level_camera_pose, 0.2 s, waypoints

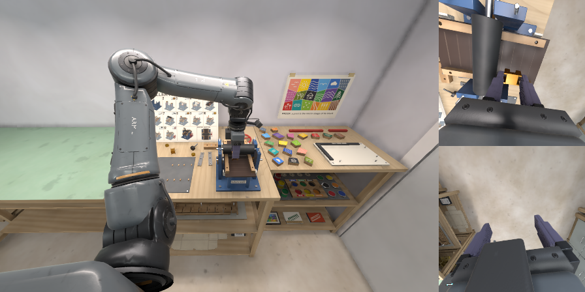R 298 343 -384, 0 100 0, 12 0 -99, 94. L 70 416 515, 0 100 0, 1 0 -100, 35. Base. Head 83 36. Camera 603, 0 59 80, 100 0 0
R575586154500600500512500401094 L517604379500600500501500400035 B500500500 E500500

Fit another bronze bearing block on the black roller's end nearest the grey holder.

L516596381500600500501500400000
